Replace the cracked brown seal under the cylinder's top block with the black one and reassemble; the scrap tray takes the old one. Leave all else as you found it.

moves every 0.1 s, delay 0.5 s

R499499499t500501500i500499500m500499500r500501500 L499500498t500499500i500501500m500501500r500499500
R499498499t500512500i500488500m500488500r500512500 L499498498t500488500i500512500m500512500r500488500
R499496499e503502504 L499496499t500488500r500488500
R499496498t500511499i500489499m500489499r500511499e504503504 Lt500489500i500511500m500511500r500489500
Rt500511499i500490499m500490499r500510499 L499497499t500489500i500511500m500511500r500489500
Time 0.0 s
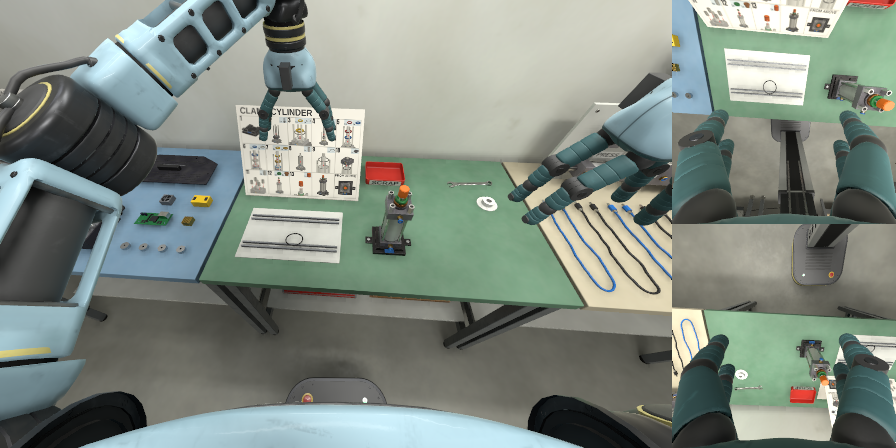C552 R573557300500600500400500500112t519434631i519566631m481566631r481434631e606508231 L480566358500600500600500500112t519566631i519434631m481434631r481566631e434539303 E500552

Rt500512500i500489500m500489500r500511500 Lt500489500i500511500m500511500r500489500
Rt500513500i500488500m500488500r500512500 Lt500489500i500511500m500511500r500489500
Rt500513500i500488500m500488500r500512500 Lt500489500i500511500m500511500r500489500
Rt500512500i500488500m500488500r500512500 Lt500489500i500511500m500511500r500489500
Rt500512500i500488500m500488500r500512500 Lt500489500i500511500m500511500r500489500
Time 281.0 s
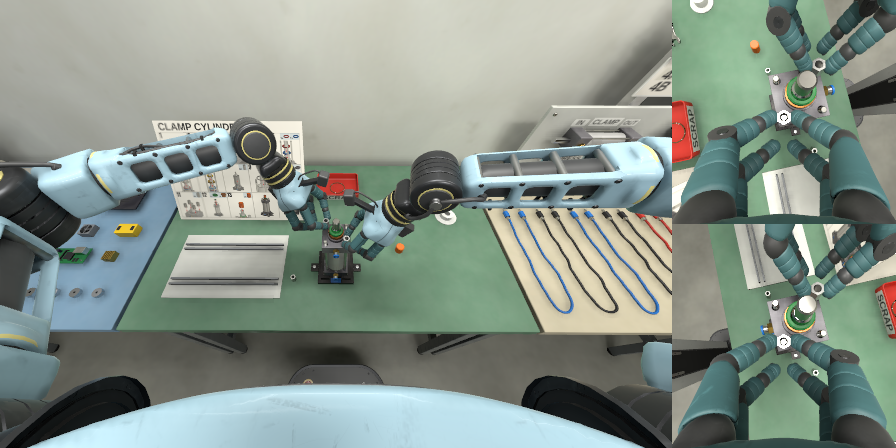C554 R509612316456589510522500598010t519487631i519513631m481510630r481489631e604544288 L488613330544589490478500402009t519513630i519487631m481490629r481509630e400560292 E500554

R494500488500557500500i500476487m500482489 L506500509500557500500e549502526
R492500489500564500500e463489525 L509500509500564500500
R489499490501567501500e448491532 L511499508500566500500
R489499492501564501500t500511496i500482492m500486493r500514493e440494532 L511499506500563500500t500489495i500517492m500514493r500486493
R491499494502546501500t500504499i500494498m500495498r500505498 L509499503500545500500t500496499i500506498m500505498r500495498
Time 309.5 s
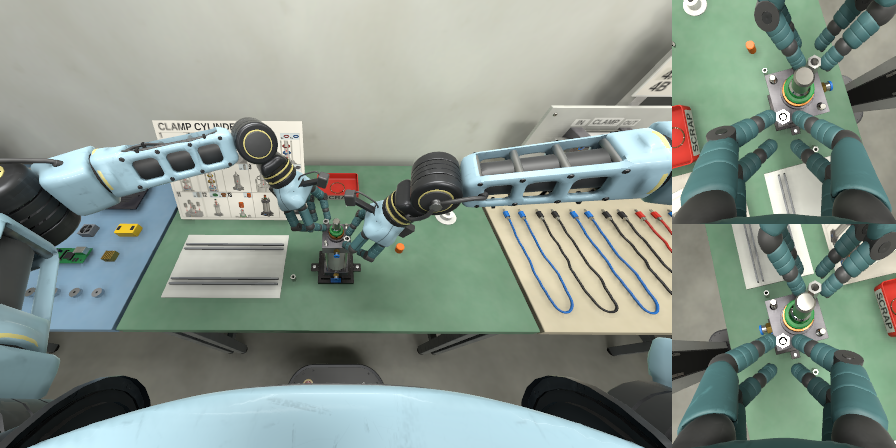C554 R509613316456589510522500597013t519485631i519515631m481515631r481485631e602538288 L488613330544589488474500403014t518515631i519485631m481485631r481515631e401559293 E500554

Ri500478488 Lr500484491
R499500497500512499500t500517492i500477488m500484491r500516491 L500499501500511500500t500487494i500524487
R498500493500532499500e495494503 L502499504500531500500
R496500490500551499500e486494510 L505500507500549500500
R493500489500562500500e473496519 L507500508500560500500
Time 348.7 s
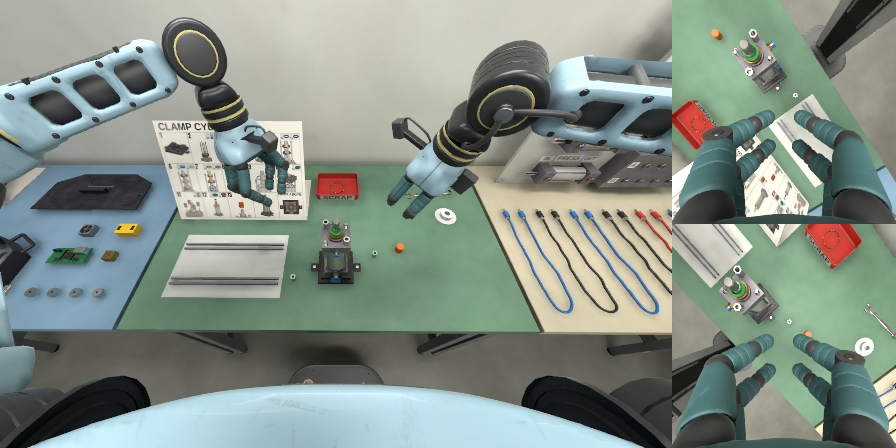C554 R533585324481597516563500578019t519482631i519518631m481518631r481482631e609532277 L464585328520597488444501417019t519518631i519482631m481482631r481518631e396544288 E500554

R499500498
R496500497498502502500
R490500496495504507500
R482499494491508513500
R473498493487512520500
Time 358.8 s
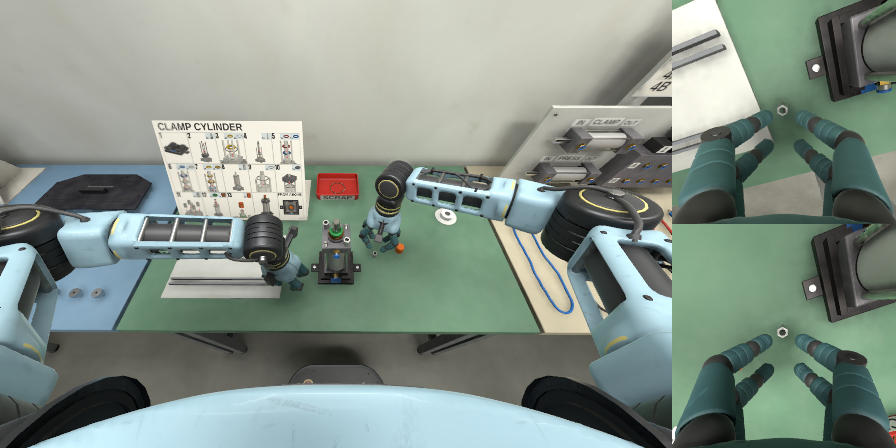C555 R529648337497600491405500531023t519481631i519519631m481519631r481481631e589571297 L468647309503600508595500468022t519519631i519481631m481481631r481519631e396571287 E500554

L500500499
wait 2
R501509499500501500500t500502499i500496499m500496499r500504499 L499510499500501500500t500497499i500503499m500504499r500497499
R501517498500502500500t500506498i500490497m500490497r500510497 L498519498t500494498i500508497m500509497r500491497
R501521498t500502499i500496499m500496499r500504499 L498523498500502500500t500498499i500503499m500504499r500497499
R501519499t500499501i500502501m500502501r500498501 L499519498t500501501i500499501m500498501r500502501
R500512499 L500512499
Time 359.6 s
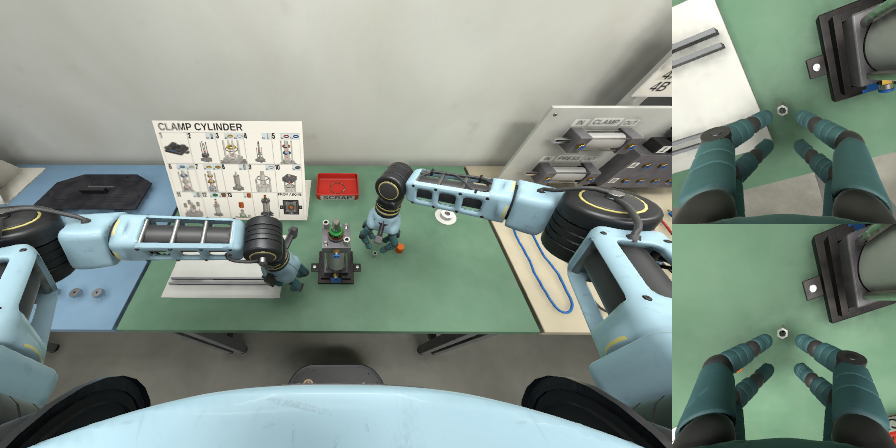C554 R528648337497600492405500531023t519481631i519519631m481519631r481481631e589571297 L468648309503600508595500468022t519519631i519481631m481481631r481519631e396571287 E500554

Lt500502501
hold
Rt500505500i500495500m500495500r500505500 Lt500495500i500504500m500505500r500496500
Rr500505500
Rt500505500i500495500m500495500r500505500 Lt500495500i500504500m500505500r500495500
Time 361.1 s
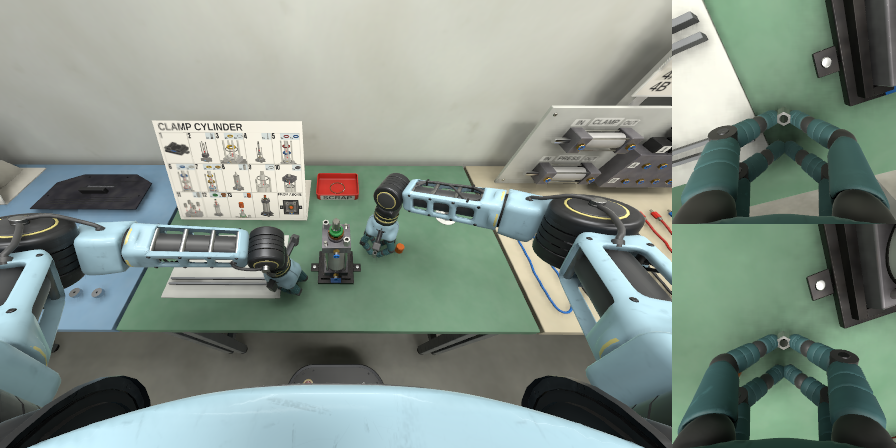C554 R529655337497600492406500533008t519488630i519512630m481506628r481494628e587575297 L468656309503600508594500466008t519512631i519488630m481495628r481507628e397574287 E500554

hold
hold
R500475499500506500500e504487501 L500473499500506500500
R500451499500512500500e508477501 L500446499500512500500
R500432499500516500500 L500426499501517500500
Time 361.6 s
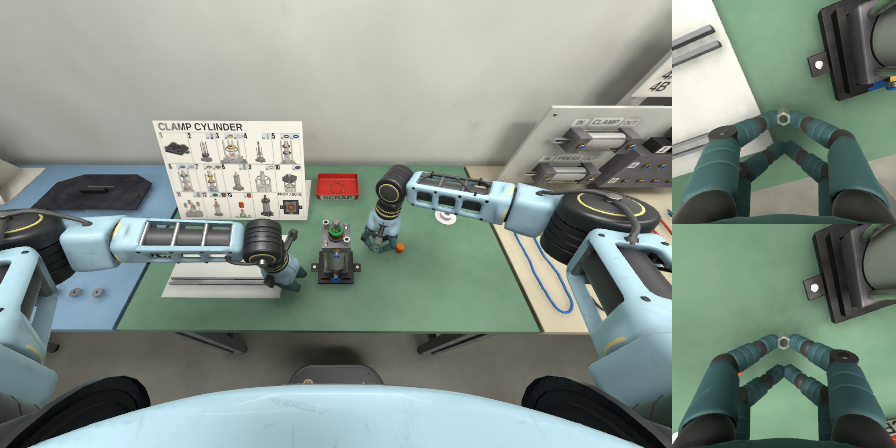C554 R529649337497600492406500533007t519488630i519512630m481506628r481494628e589573297 L468650309503600508594500466007t519511630i519488630m481495628r481507628e395572287 E500554

R500427498500518500500 L500419499500519500500
R501425498499518500500 L501418498500520500500e493462498
R497427498499519500500 L503420496499520500500
R483435495499519500500 L516435483499520501500
R466448491499518500500 L528453470499519501500
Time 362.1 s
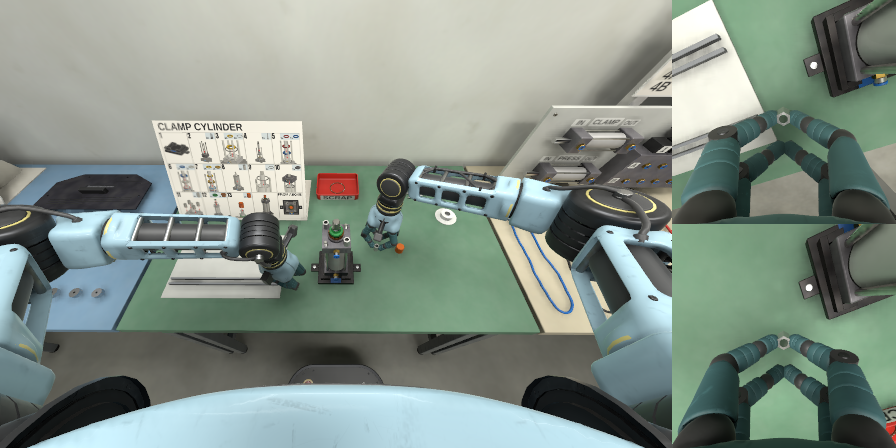C555 R529643337496600493408500538007t519488630i519512630m481506628r481494628e590569297 L468643309503600508592500461007t519511630i519488630m481495628r481507628e394568286 E500554

R448469488500514500500e465485518 L526474472500514501500
R440487486500509500500e458490519 L516488482500508500500
R453498488500505500500
R473500493
hold
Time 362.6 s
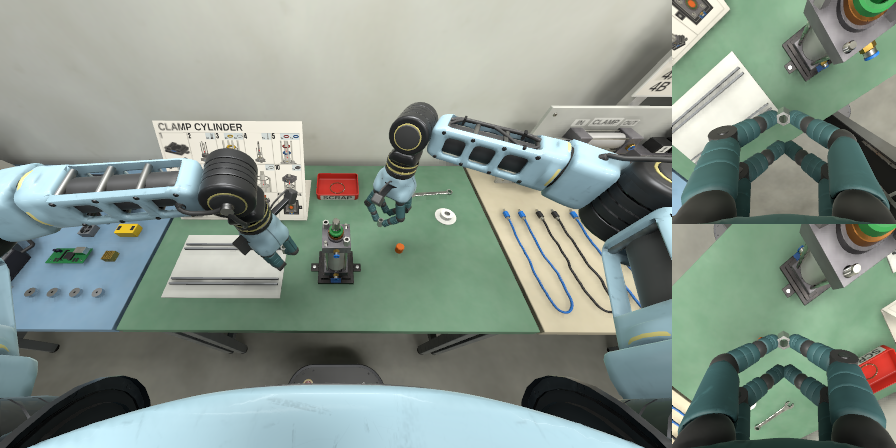C554 R527614337494600494421499561007t519488630i519512630m481506628r481494628e593558297 L469611308506600507579500438007t519511630i519488630m481495628r481507628e392554285 E500554

R499500498
hold
hold
hold
hold
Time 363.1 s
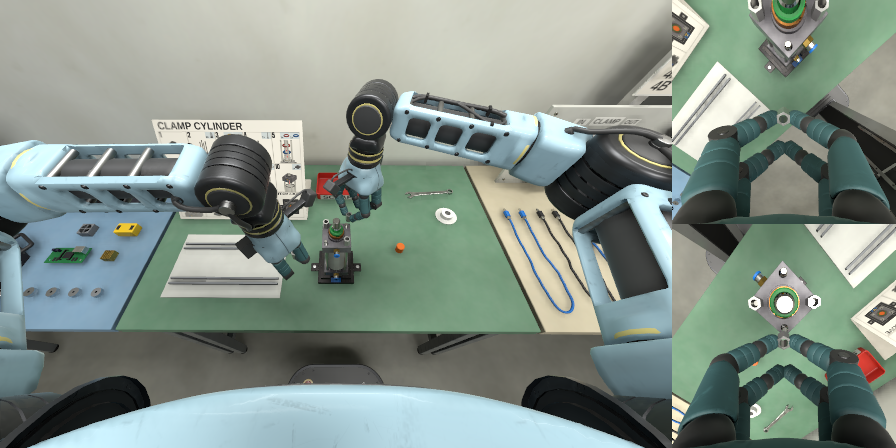C554 R509606333494600494429500571007t519488630i519512630m481506628r481494628e581553303 L476604301506600507570500429007t519511630i519488630m481495628r481507628e397551289 E500554

Li500519491m500511494
hold
hold
hold
hold
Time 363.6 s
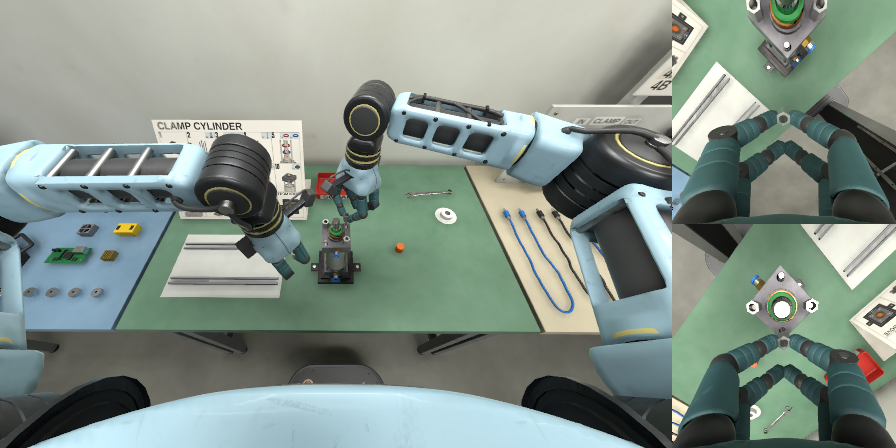C554 R508606333494600494430499571007t519488630i519512630m481506628r481494628e580553303 L476603301506600506570500429007t519511630i519488630m481495628r481507628e396551289 E500554

L501499499
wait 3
R500504498
R500509497
R500510497
R500508498
R500506499
R501505499500502500500
R502504497500511500500
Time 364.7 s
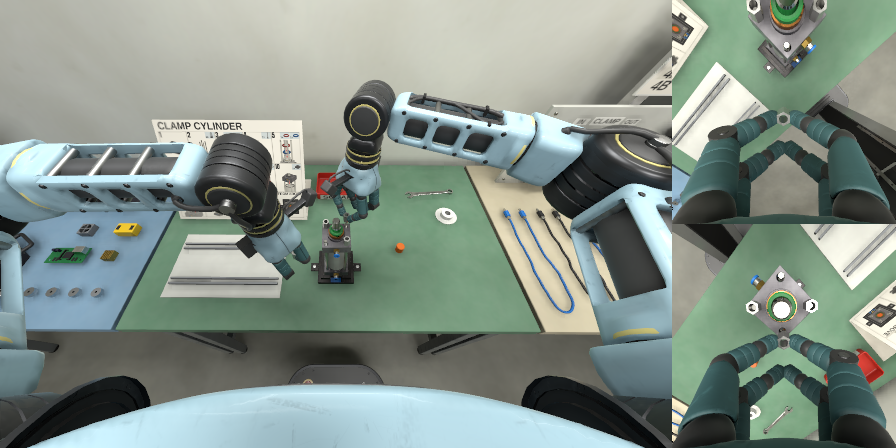C554 R508606333494600494430499571007t519488630i519512630m481506628r481494628e581553303 L476603301506600506570500429007t519511630i519488630m481495628r481507628e397551289 E500554

R503502496500521500500
R503500494500528500500
R503500494500530500500
R502500495500522500500
hold
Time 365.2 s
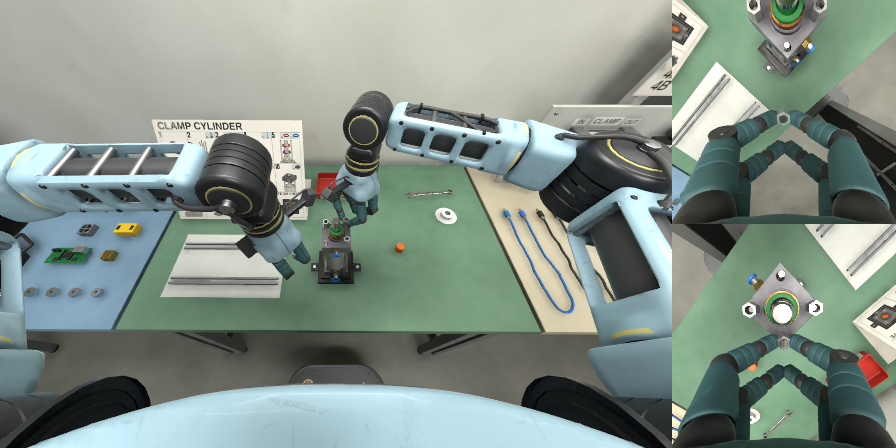C554 R508610332494600494430500571007t519488630i519512630m481506628r481494628e581555303 L476603301506600506570500429007t519511630i519488630m481495628r481507628e397551289 E500554

R500500498500505500500
R500500498
hold
hold
hold
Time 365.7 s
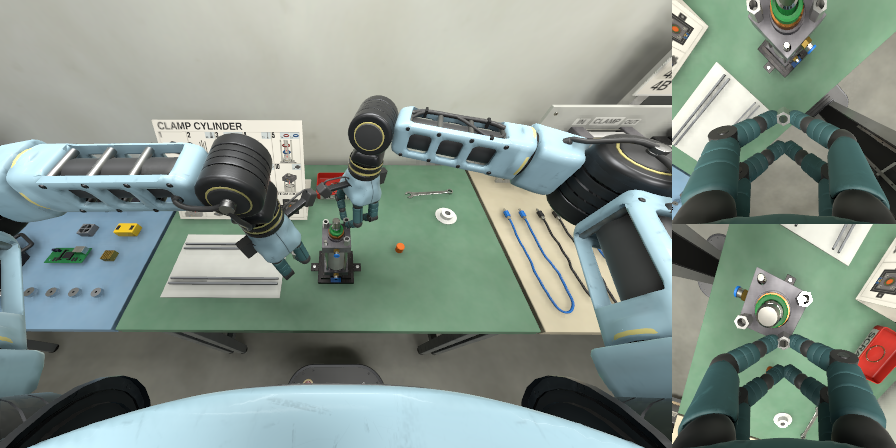C554 R509610331492600497458499591007t519488630i519512630m481506628r481494628e583556302 L476603301507600506570500429007t519511630i519488630m481495628r481507628e397551289 E500554

Rt500505498i500490496m500494497r500506497
Rt500499500i500499500m500499500r500499500
Rt500498500i500502500m500502500r500498500
Rt500496500i500504500m500504500r500496500
Rt500494500i500505500m500508501r500493501
Rt500496501i500506500m500509502r500492502
Rt500497501i500504500m500508502r500492502
Ri500502500m500506502
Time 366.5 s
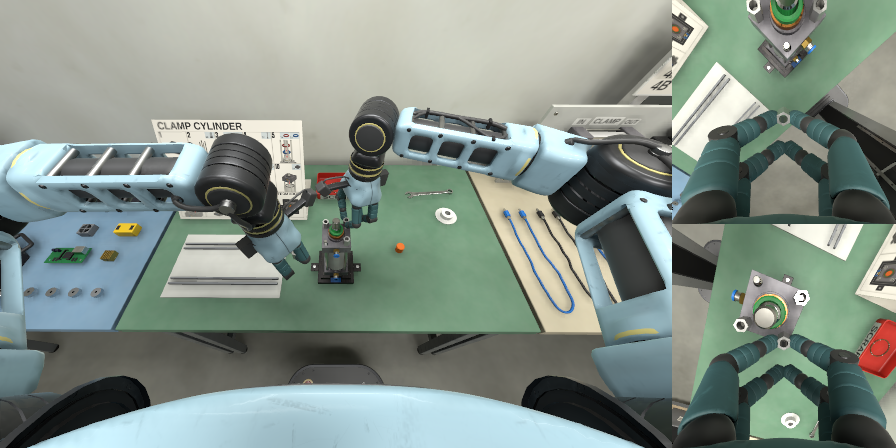C554 R509610331492600497462500592009t519487630i519512631m481506628r481493628e583556302 L476603301506600506570500429007t519511630i519488630m481495628r481507628e397551289 E500554

R501498501499495502500m500504501r500496501
R502495503497487506500
R502493505495480509500
R503492506494476511500m500501500
R507490511493478511500e502503499 L508501506
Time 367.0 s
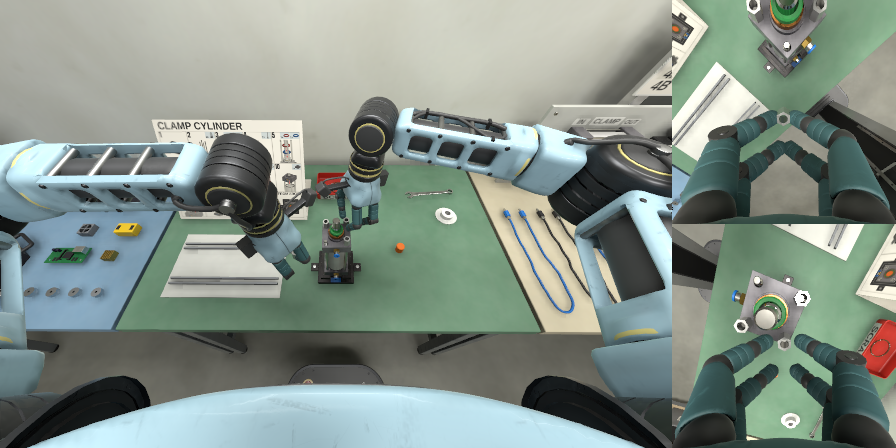C554 R509610331492600497462500592022t519481631i519519631m481515630r481485630e583556302 L476603301506600506570500429007t519511630i519488630m481495628r481507628e397551290 E500554

R516489518493483510500 L520503518
R524487525494489508500 L532505529
R529487529494491507500 L539506535
R525489524496494506500 L534505531
R516493514497496504500 L522503519
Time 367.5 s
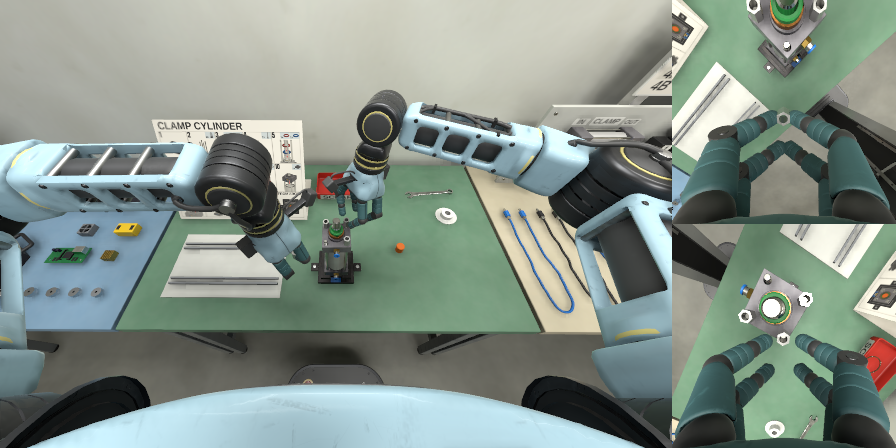C554 R509608332485598490445500584022t519481631i519519631m481519631r481481631e585557301 L476603301507600506570500429007t519511630i519488630m481495628r481507628e397551290 E500554

R506496505
hold
hold
hold
hold
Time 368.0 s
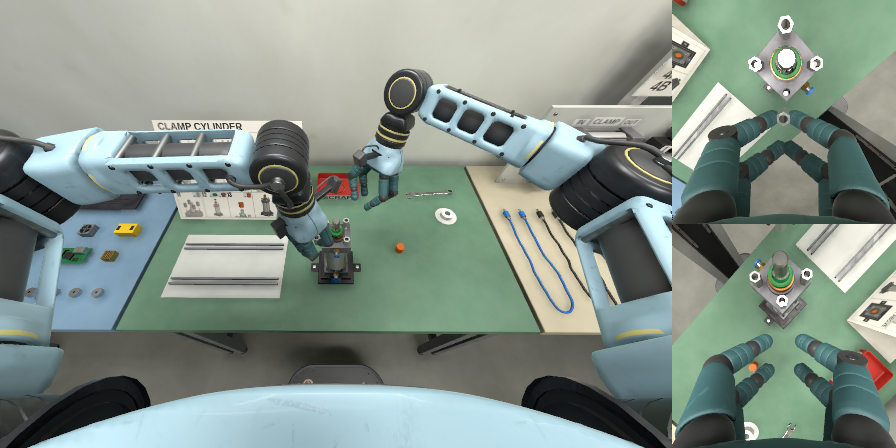C555 R517604341476594477431500572022t519481631i519519631m481519631r481481631e585558300 L487606312506600505570500429007t519511630i519488630m481495628r481507628e408552297 E500554

R501500499
hold
Lt500490496i500520490
hold
hold
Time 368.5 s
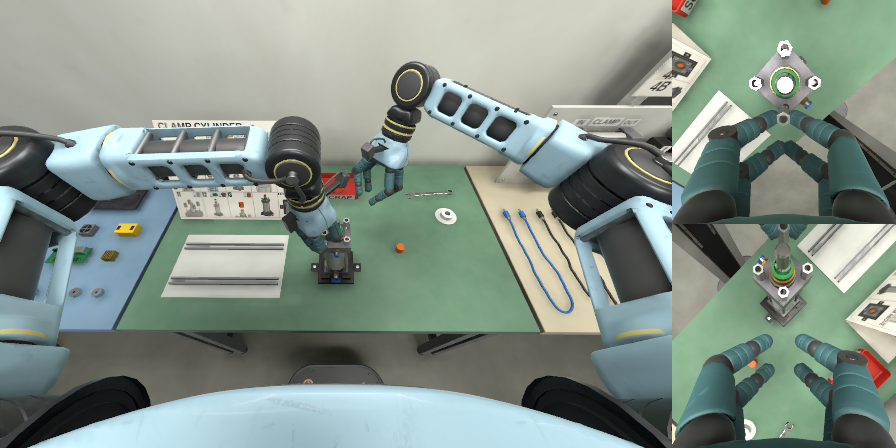C554 R519603343475594476429500571022t519481631i519519631m481519631r481481631e585558301 L489606314506600506570500429007t519511630i519488630m481495628r481507628e411552299 E500554

hold
hold
hold
L499499499
hold
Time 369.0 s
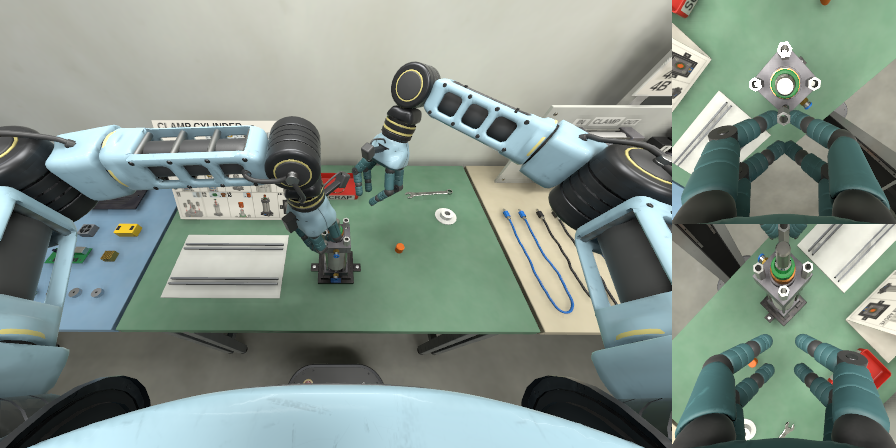C554 R519603343475594476430500571022t519481631i519519631m481519631r481481631e585558301 L489606314506600506570500429007t519511630i519488630m481495628r481507628e410552298 E500554

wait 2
L500505498
L501510497
L501512497
L501509498
L500506498
L500505499500502500500
L499504500500511500500
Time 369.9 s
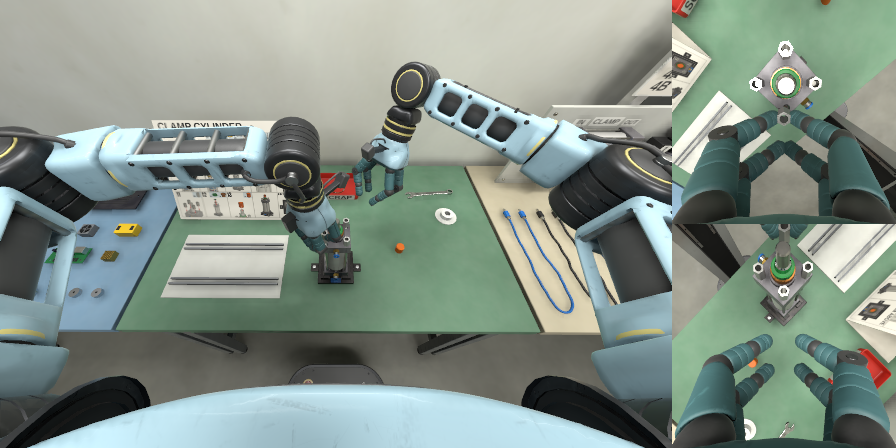C554 R519603343475594476430500571022t519481631i519519631m481519631r481481631e585558301 L489607314506600506570500429007t519512631i519488630m481495628r481507628e410552298 E500554

L498502502500521500500
L497500503500529500500
L497500503500530500500e496498498
L498500502500522500500
L499500501500512500500
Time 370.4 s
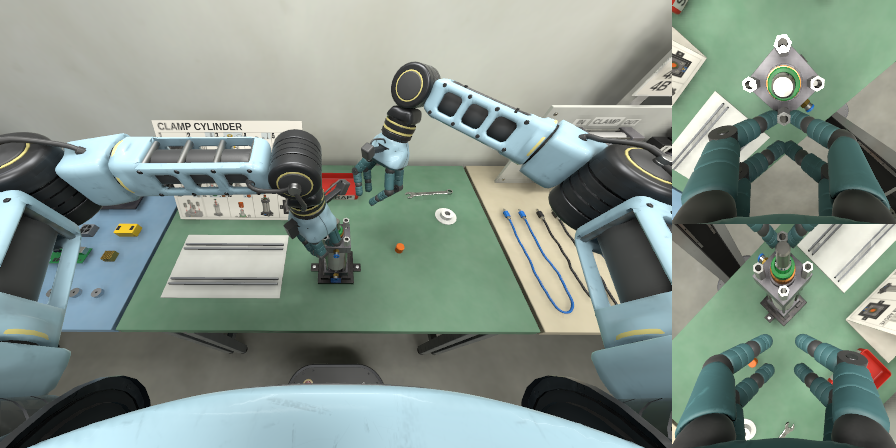C554 R519603343475594476430500571022t519481631i519519631m481519631r481481631e585558301 L489610314506600506569500428007t519512631i519488630m481495628r481507628e410554299 E500554

hold
hold
hold
hold
hold
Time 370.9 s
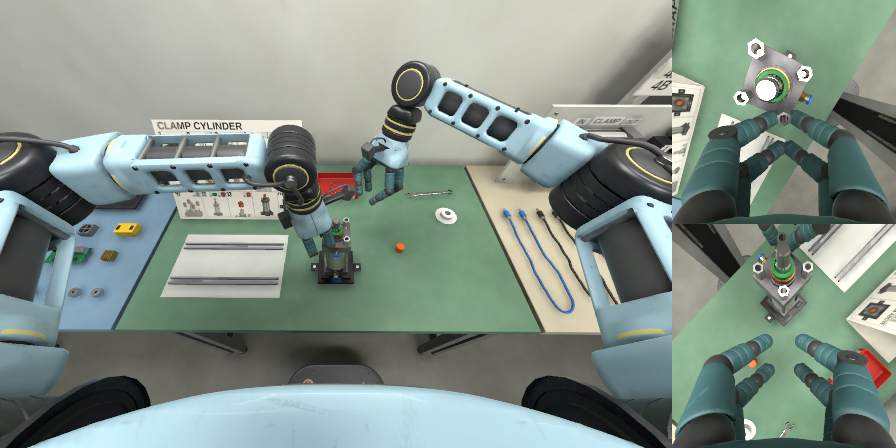C554 R519603343475594476430500571022t519481631i519519631m481519631r481481631e585558301 L488610315508600503540500409007t519512631i519488630m481495628r481507628e409553298 E500554

Lt500494498i500510496m500506497r500494498
Lt500499500i500499500m500501500r500501500
Lt500502500i500498500m500498500r500502500
Lt500504500i500496500m500496500r500504500
Lt500506500i500494500m500491501r500506501
Lt500506500m500490502r500508502
Li500497501m500491502r500507502
Lt500501500m500494501r500505501
L500500498501495498500m500496501r500504501
L501500497503484494500
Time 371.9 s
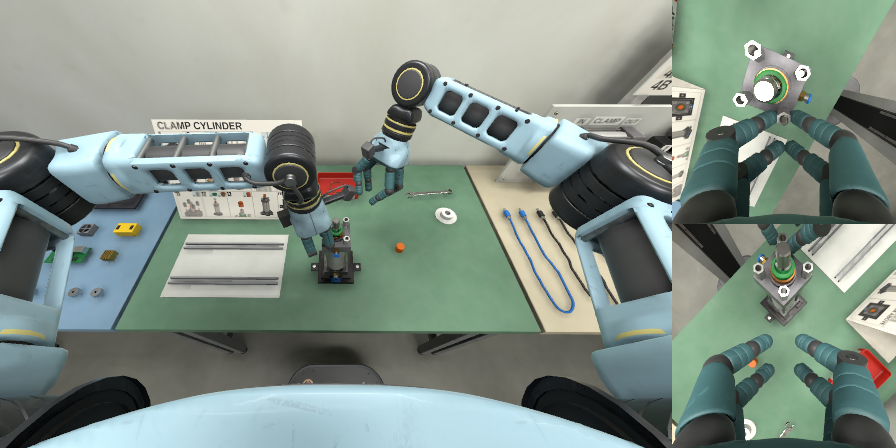C554 R519602343475594476430500571022t519481631i519519631m481519631r481481631e585558301 L488610315508600503538500408011t519513631i519486630m481494629r481509628e409553298 E500554

R492502494499492501500 L502501495505475491500
R479507486497476502500e477502508 L503501495507469490500
R467512478494462504500e459505514 L503501494508468490500
R460514474492454504500 L503501494509467490500
R465515476492460504500 L503501494510467491500
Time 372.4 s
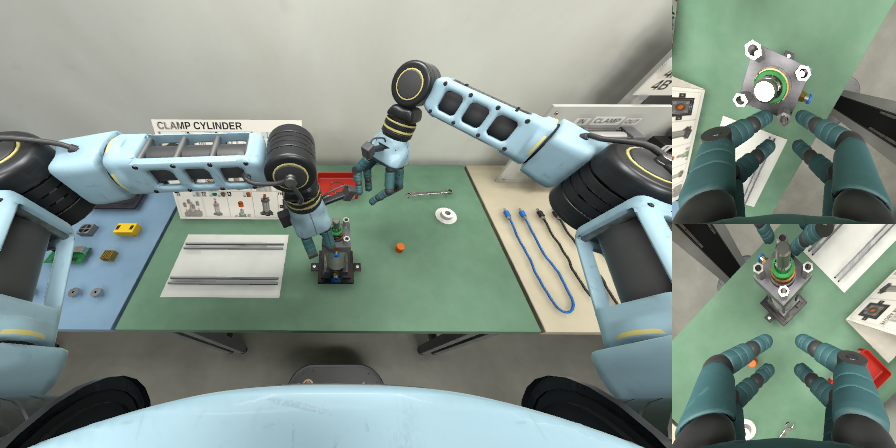C554 R519602343475594476430500571022t519481631i519519631m481519631r481481631e585558301 L488610315508600503539500408023t519519631i519481631m481483630r481517630e409553298 E500554

R478515484495474502500 L504501494511467492500
R491513492 L505501494512467493500
R499510496 L506502493512467494500
R501506498 L506501494511472495500
R501503499
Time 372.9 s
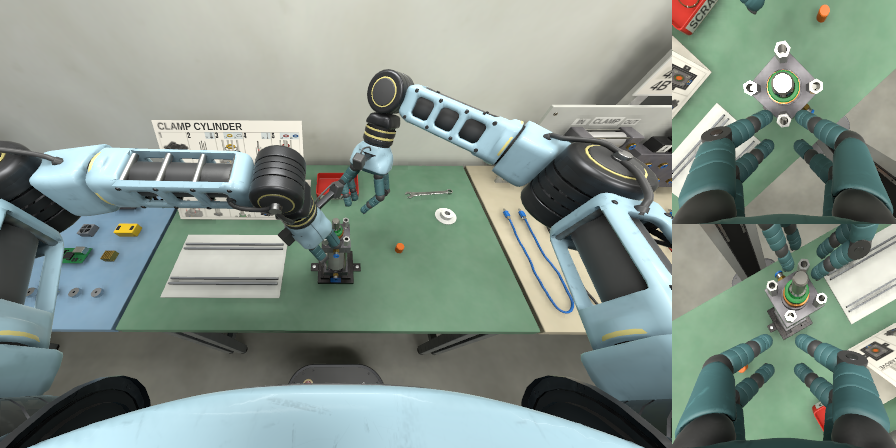C554 R511606338483591463410500543022t519481631i519519631m481519631r481481631e575560304 L490611314517597519573500431022t519519631i519481631m481481631r481519631e405555296 E500554

hold
L500500499501497500500
hold
hold
hold
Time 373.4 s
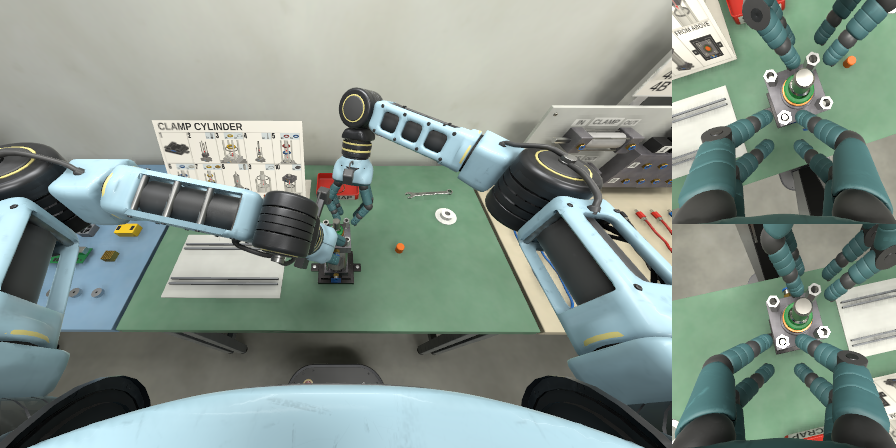C554 R505611334490589456402500521022t519481631i519519631m481519631r481481631e567563305 L491612312512590541596500471022t519519631i519481631m481481631r481519631e409557298 E500554

hold
L500499499
hold
R501500498
R502500498 L501500499
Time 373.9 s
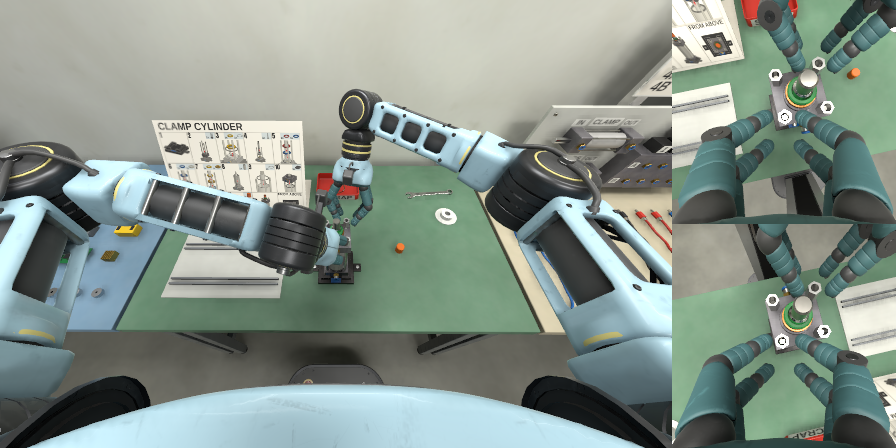C554 R505612334490589456402500521022t519481631i519519631m481519631r481481631e567563305 L492612312510589544598500479022t519519631i519481631m481481631r481519631e412557299 E500554

hold
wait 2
Rt500505500i500496500m500495500r500504500 Lt500495500i500505500m500505500r500496500
hold
Rt500505500i500496500r500504500 Lt500495500i500506500m500505500r500496500
Rt500505500i500496500m500495500r500504500 Lt500496500i500505500m500505500r500496500
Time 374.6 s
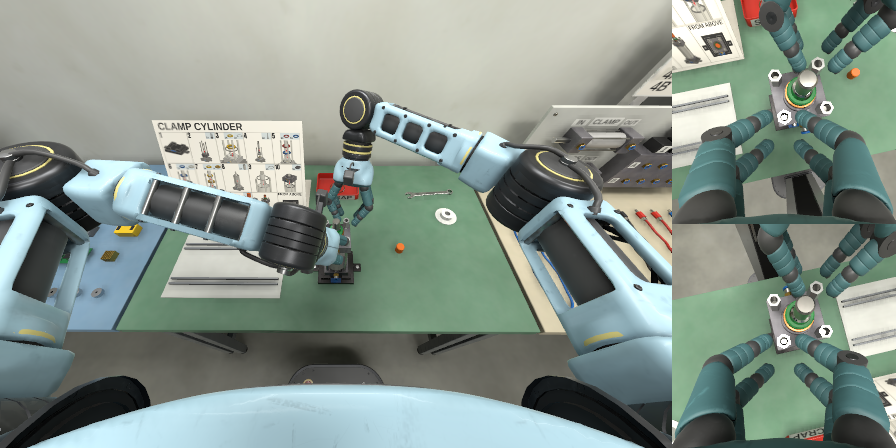C554 R506612334490589456402500521022t519481631i519519631m481519631r481481631e567563305 L492612312510589544598500478022t519519631i519481631m481481631r481519631e412557299 E500554

Ri500496500r500504500 Lr500496500
Rt500501499i500498499m500498499r500501499 Lt500497499i500506498m500504499r500496499
Rt500507497i500489496m500490496r500510496 Lt500491496i500515493m500513494r500487494
Rt500513494i500481491m500482491r500518491 Lt500486493i500524488m500520489r500480490
R501499499500503500500t500516492i500477488m500479489r500521489 L499499499500504500500t500486493i500523488r500483491
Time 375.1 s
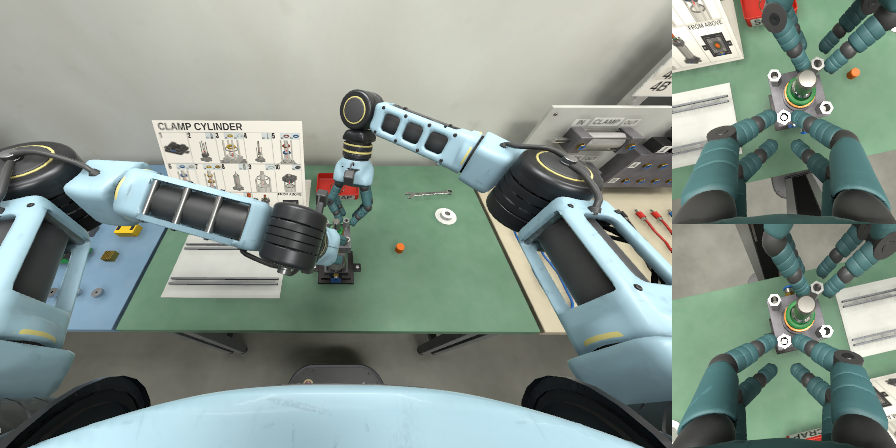C554 R506612333490589456402500521013t519486631i519516631m481515631r481485631e567563305 L492612312510589544598500478012t519514631i519486631m481486631r481515631e412557299 E500554

R504499497500521500500m500484491r500516491 L496499500500522500500t500484493i500525487m500516491r500484492
R508499496500542500500t500516493i500476488m500484491r500516491e544504489 L492499502500542500500m500516491r500484491
R510499493500558501500e560506482 L490499505500557500500
R511499491500565501500e564504476 L490499507500564500500i500526486r500484491
R509499489499567501500i500477488e560503472 L491499509500566499500
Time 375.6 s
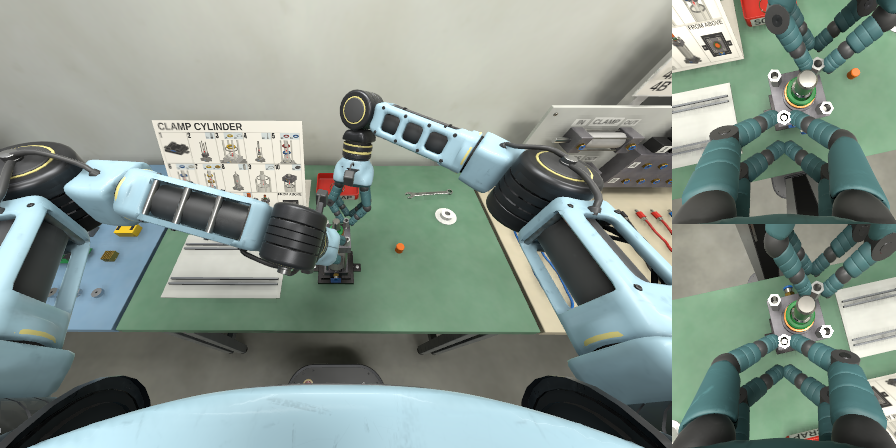C554 R506612333490589456402500521008t519489630i519513630m481505628r481494628e567563305 L492612312510589544598500478007t519512630i519488631m481495628r481506628e412557299 E500554

R507499488499564502500t500512495i500482492m500488494r500512494e553498471 L493499511500563498500t500489495i500520491m500512494r500488494
R505499490499545502500t500504498i500494498m500496498r500504498 L496499508501545498500t500496498i500507497m500504498r500496498
R502499495499520502500t500499500i500501500m500501500r500499500 L499499504501520498500t500501500i500499500m500499500r500501500
R500499502499487501500t500497500i500503500m500503500r500497500 L501499497501487499500t500503500i500497500m500497500r500503500
R497500507499461500500t500495500i500504499m500505500r500495500 L503499492500461500500t500504500i500495500m500495500r500505500
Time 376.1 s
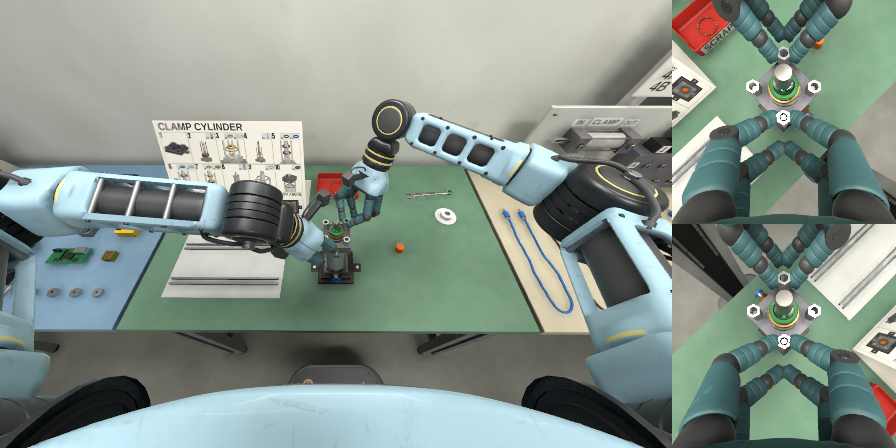C554 R508612332469590469428499569007t519489630i519512630m481505628r481494628e584564301 L490612314531590532571500430007t519511630i519488631m481495628r481506628e397556290 E500554

R494500509500444500500t500494500i500506500m500509502r500492502 L506500489500444500500t500506500i500494500m500491502r500508502
R491500508500437500500i500504500m500509502r500492502 L508499489500437500500m500491502r500508502
R489499506500434500500m500508502r500493502 L511499490501434499500i500498500m500492502r500507502
R489499504500437500500t500504501i500496501m500499502r500501502e432491521 L512498492502437499500t499496501i500505500m500501502r500499502
R492499502500455499500t500504500m500498501r500502501 L509498494502454499500t499496500r500498501
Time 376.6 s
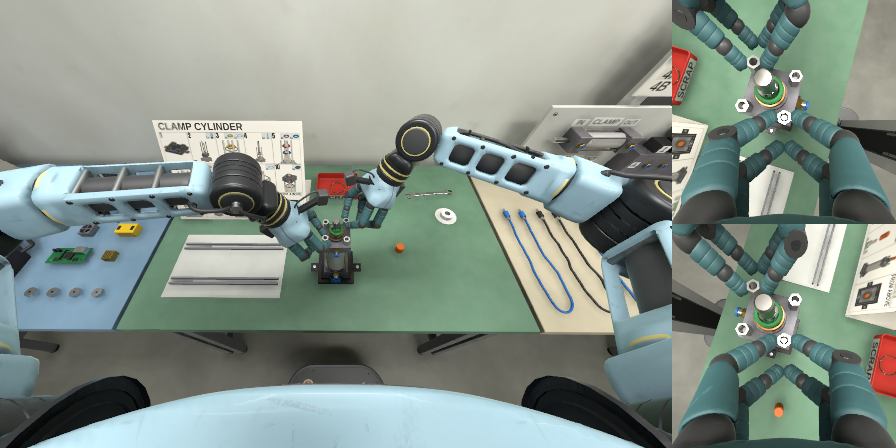C554 R509612331457589486466499594012t519486631i519515631m481508628r481492628e597564294 L488612316543589515533500406012t519514631i519485631m481493628r481508628e392555286 E500554

R496498500500475499500t500505500i500496500m500496500 L506498496502474500500t500495500i500506500r500496501
Rt500505500i500495500m500496500r500504500 Lt500497500i500503500m500501500r500498500
R499499498t500504499i500493498m500493498r500506498 L501499498t500495498i500507497m500507497r500493497
Rt500509496i500484494m500485494r500515494 Lt500490496i500516493m500516493r500485493
Rt500514493i500477488m500479489r500521489 Lt500485493i500524488m500523488r500477488
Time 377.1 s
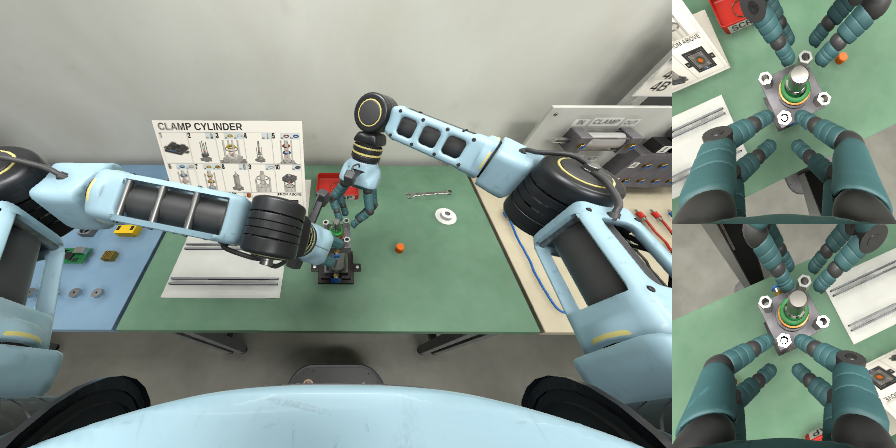C555 R506612333483589457406499535018t519483631i519517631m481516631r481484631e574564304 L491613312516589542593500464018t519517631i519483631m481485631r481516631e405556295 E500554

Rt500515493i500477488m500482490r500518490 Lt500485493i500524487m500519489
R501499498501504500500t500515493i500477488m500483490r500517491 L500499499500504500500t500485493m500518490
R505499497501522500500t500516493i500476488m500482490r500517491 L496499500500522500500
R509499495501542500500i500476487 L492500502500542500500
R511499493500557501500 L490500505500557500500
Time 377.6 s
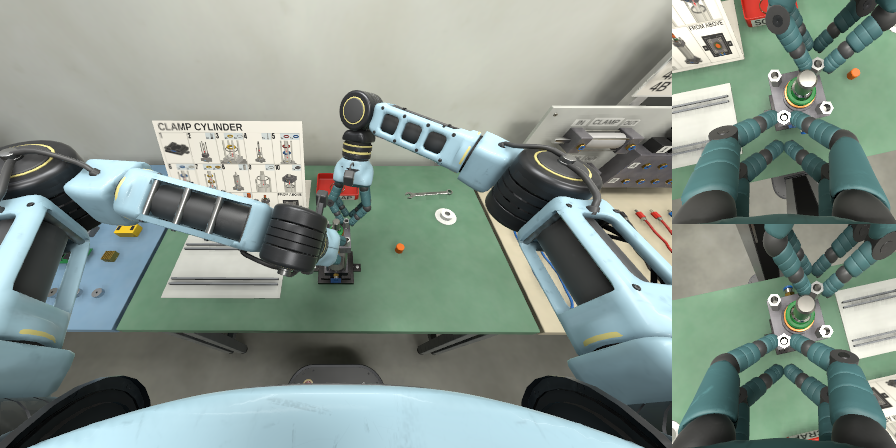C554 R506612333490589455402500521008t519488630i519512631m481506629r481494628e567563305 L492612312510589545598500479008t519512630i519488631m481494628r481506628e412557299 E500554

R511499490499564501500e562504477 L490499507500564500500
R509500489499567501500t500515493i500477488m500483491 L492499509500566499500
R507499488499564501500t500511495i500482491m500487493r500513493 L494499511500563499500t500489495i500518491m500513493r500487493
R505499490499545502500t500504499i500494498m500496498r500504498 L496499508500545498500t500497499i500507498m500505498r500495498
R502499495499520502500t500499500i500501500m500501500r500499500 L498499504501521498500t500502500i500499500m500499500r500501500
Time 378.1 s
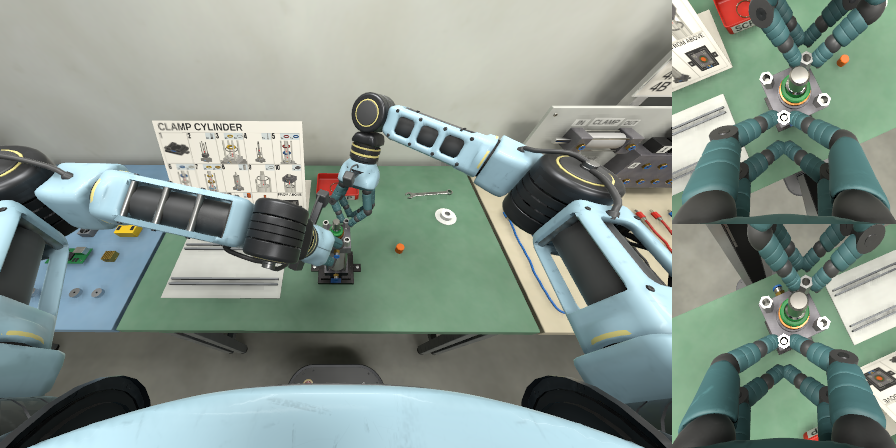C554 R507612333479590461412500547007t519489630i519512631m481505628r481494628e574564304 L491613313521589540588500452007t519512630i519488630m481495628r481506628e406556296 E500554

R500499501499487501500t500497500i500503500m500503500r500497500 L501499497501487499500t500503500i500497500m500497500r500503500
R497500506499461500500t500495500i500504500m500505500r500495500 L503500492500461500500t500505500i500495500m500495500r500505500
R494500509500444500500t500493500i500506499m500509501r500492501 L506500489500444500500t500506500i500494500m500491501r500508501
R491500509500437500500t500496501i500504500m500510502r500491502e440497529 L508499489501437500500t500504501i500496500m500491502r500509502e532497527
R489499507500434500500r500493502e433493526 L511498490501434500500m500492502r500507502
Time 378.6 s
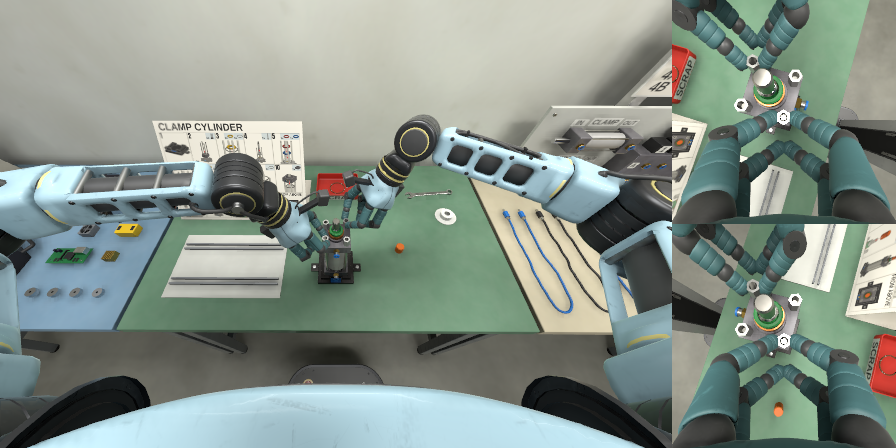C554 R509612330456589489475499597009t519488630i519513631m481506629r481494628e596564294 L488613316544589511525499403009t519512630i519487631m481494629r481506628e392556286 E500554

R489498505500437500500t500504500i500496500m500498501r500501501e433491520 L512498492502437499500t500497501i500504500m500502501r500499502
R492498502500454500500t500505500m500497501r500503501 L509498495502454499500t500496500m500503501r500498501
Rt500505500i500495500m500496501 L506498496502474500500t500495500m500504500r500496500
R498499498501490499500t500505500i500496500m500497500r500504500 Lt500495500i500504500m500503500r500496500
Rt500501500i500499500r500501500 L501499498t500499500i500501500m500501500r500499500
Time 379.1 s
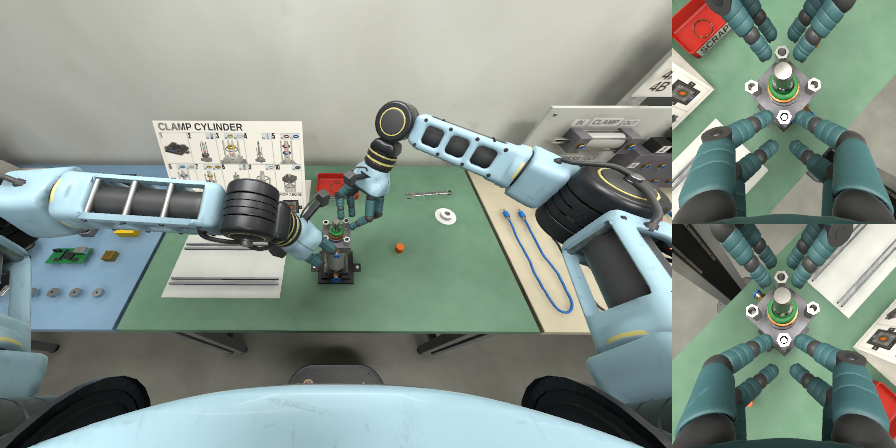C554 R508612333470589466424500566021t519481631i519519631m481515630r481485630e585565300 L490613313529590533575500434021t519519630i519481631m481485630r481515630e396555289 E500554

Rt500505498i500492497m500492497r500508497 Lt500496498i500508497m500508497r500492497
Rt500511495i500483492m500483492r500516492 Lt500490495i500517492m500517492r500484492
Rt500516492i500476487m500477487r500523487 Lt500484492i500525487m500524487r500477487
R501499499500504500500i500477488m500482489r500518490 L499499499500504500500t500485493i500523488m500519490r500482490
R505499497500522500500t500516493i500477488m500482490 L496499500500522500500
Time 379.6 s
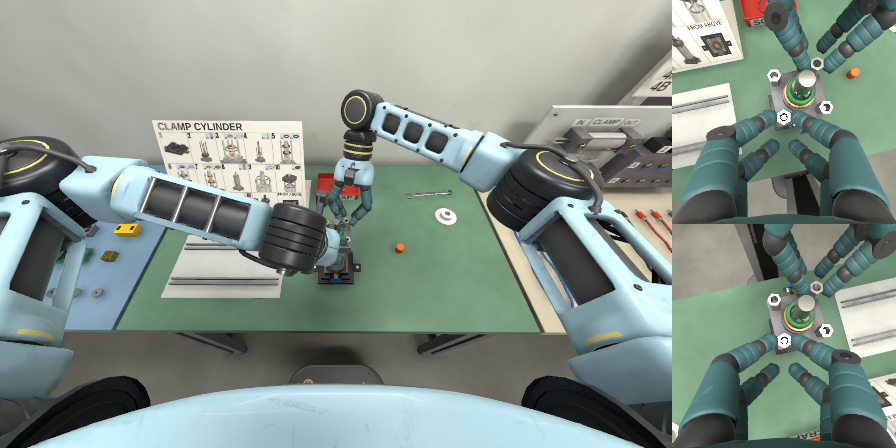C554 R506612333490589455402500521011t519487631i519514631m481512631r481488631e567563305 L492612312510589544598500478011t519513631i519486631m481488631r481512631e412555299 E500554

R508499495500542500500t500515493 L492499502500542500500t500486494
R511499493500557500500e560505482 L490499505500557500500
R511499491500564501500e564503476 L490499507500564500500
R509500489500567501500e561500472 L491499509500566499500
R507499488499564502500t500512495i500482492m500487493r500514493e553499471 L493499510500563498500t500490496i500518492m500513493r500487493
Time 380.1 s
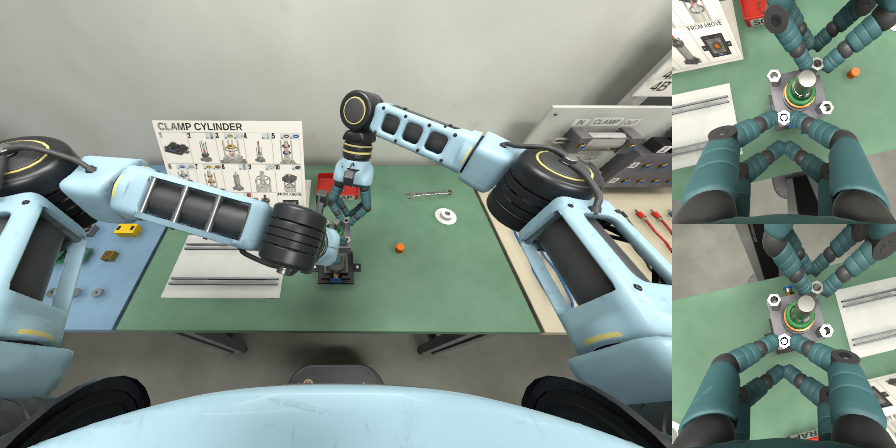C554 R506612333489589456403500524007t519489630i519512630m481505628r481494628e567563305 L492612312511589544597500476007t519511630i519488630m481495628r481506628e412555299 E500554

R505499490499546502500t500504499i500494498m500495498r500505498 L496499508500545498500t500497499i500506498m500505498r500495498
R502499495499521502500t500499500i500501500m500501500r500499500 L499499504501521498500t500501500i500499500m500499500r500501500
R499499501499488500500t500497500i500503500m500503500r500497500 L501499497501488499500t500503500i500497500m500497500r500503500
R497500507499461500500t500495500i500505500m500505500r500495500 L503500492500461500500t500505500i500495500m500495500r500505500
R494500509499443500500t500494500i500506500m500509501r500492501 L506500489500444500500
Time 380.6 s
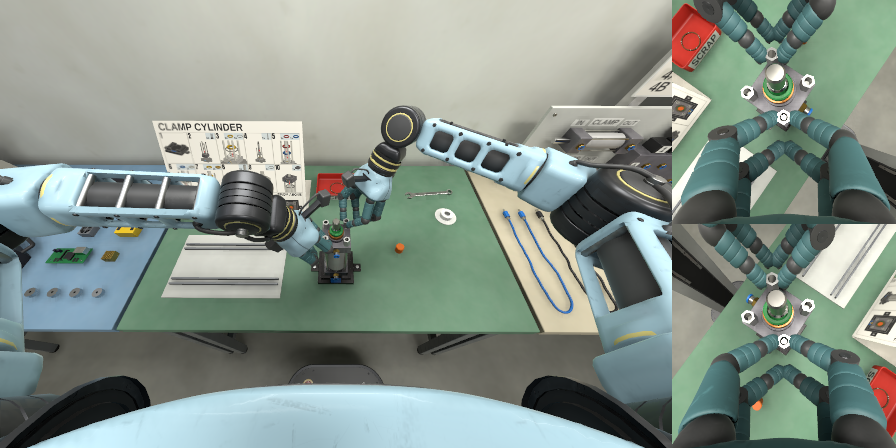C554 R509612331462590479450499587007t519489630i519512630m481505628r481494628e589564299 L489613315538590522549500413007t519511630i519488630m481495628r481506628e395554288 E500554

R492500509500436500500i500504500m500510502r500491502 L508499489500436500500t500502500i500498500m500493501r500505501
R489499507500434500500m500508502r500493502e432494526 L511498491501434499500t500502500i500498500m500492501r500506501
R489499504500437500500t500504501i500496501m500498502r500501502e433491520 L512498492502437499500t500497501i500503501m500500502r500500503
R491498501500455500500t500504501m500497501r500503501 L509498494502454499500t500497501m500501502r500500502
Rt500504500i500496500m500496500 L506498496i500504500r500498501
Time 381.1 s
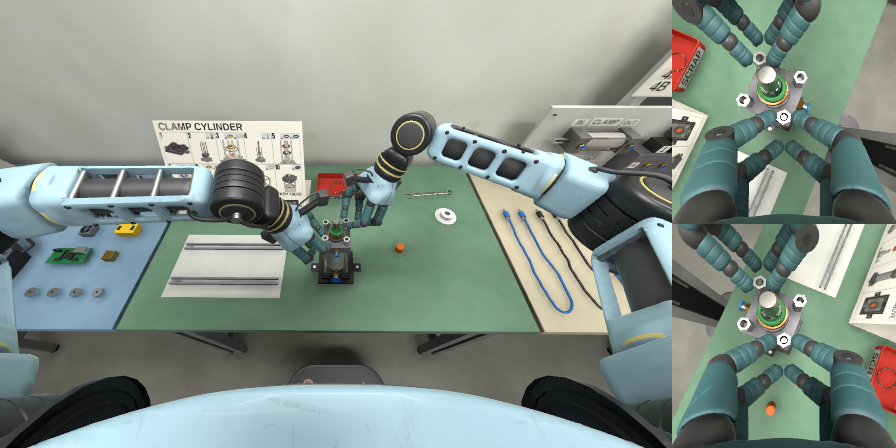C554 R509612332460589479453500588016t519484631i519516631m481509629r481490629e594564296 L489613315539590521547500412016t519516630i519484630m481491629r481510628e392554286 E500554

R499499498501491499500t500505500i500494500m500497500r500504500 L503499497501490500500t500496500i500505500m500502500r500497500
Rt500505498i500493498m500493498r500506498 L501499498t500496499i500507498m500507498r500493498
Rt500503500i500499500m500498500r500502500 Lt500490496i500515494m500515493r500485494
Rt500505498i500490496m500492497r500508497 Lt500485493i500524488m500522488r500478488
R500499499t500511495i500481491m500485492r500515492 Li500523488
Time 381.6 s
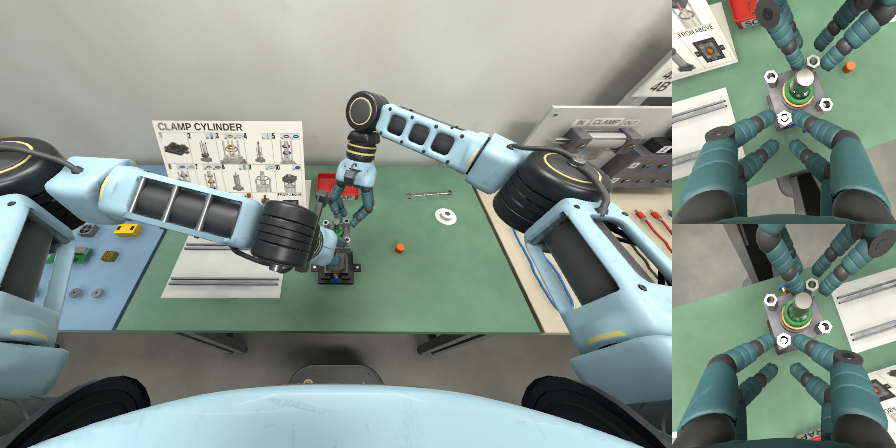C555 R506612333486589456404499529016t519484631i519517631m481514631r481485631e570563305 L492613312514589543595500470015t519515631i519484631m481487631r481514631e409555298 E500554

R501499499500503500500t500514493i500477488m500481489r500519490 L500499499500503500500m500517491r500483491
R504500497500521500500t500512495i500480491m500486493r500513493 L496500500500521500500
R508500495500542500500i500480490m500486493r500514493 L492500502500542500500r500483491
R511499493500557500500t500513494i500479490e560505482 L490500505500558500500
R511499491500564501500 L490500507500564500500
